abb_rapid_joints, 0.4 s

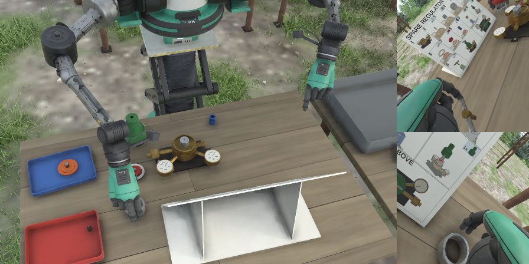R joints 96 50 -99 74 73 -47 33, 671 -311 40, -1 0 -100, 100 -1 -1, 68, tips 15 5 124, 24 88 125, 6 89 125, -10 41 66, -21 39 59. L joints 74 78 -58 110 91 -63 -5, 504 288 142, -1 0 -100, -82 58 1, 43, tips 15 -8 125, 15 -85 125, 6 -45 63, -10 -43 56, -22 -42 51. Torso joints 227. Base. Camera 1217 -322 982, -61 21 -76, 29 96 4
T_ROB_R: MoveAbsJ [96.4,50.4,-98.7,73.8,72.9,-47.4,32.6], vmax, fine, tool0;
T_ROB_R: g_MoveTo 68.4;
T_ROB_R: Set_thumb [15.1,5.2,124.4];
T_ROB_R: Set_index [23.7,88.4,125.2];
T_ROB_R: Set_middle [6.1,88.8,125.2];
T_ROB_R: Set_ring [-9.8,40.7,65.5];
T_ROB_R: Set_little [-21.5,39.5,59.2];
T_ROB_L: MoveAbsJ [73.9,77.8,-57.6,110.3,91.3,-63.2,-4.6], vmax, fine, tool0;
T_ROB_L: g_MoveTo 42.6;
T_ROB_L: Set_thumb [15.3,-7.6,124.7];
T_ROB_L: Set_index [14.9,-85.5,125.3];
T_ROB_L: Set_middle [6.1,-44.8,62.9];
T_ROB_L: Set_ring [-10.4,-43.4,55.7];
T_ROB_L: Set_little [-21.9,-41.6,51.1];
Set_torso [227.4];
Set_base [0.0,0.0,0.0];

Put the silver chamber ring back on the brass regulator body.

T_ROB_R: MoveAbsJ [94.5,49.9,-98.9,73.1,71.6,-45.5,33.4], vmax, fine, tool0;
T_ROB_R: g_MoveTo 68.6;
T_ROB_R: Set_thumb [15.1,5.0,124.4];
T_ROB_R: Set_index [23.7,88.5,125.2];
T_ROB_R: Set_middle [6.0,89.4,125.1];
T_ROB_R: Set_ring [-9.8,40.6,65.1];
T_ROB_R: Set_little [-21.2,39.4,59.0];
T_ROB_L: g_MoveTo 27.5;
T_ROB_L: Set_thumb [16.0,-20.6,124.4];
T_ROB_L: Set_index [16.4,-73.0,125.4];
T_ROB_L: Set_middle [6.1,-44.9,62.8];
T_ROB_L: Set_ring [-10.6,-43.7,55.4];
T_ROB_L: Set_little [-21.2,-40.9,51.3];
Set_base [0.2,0.0,0.0];
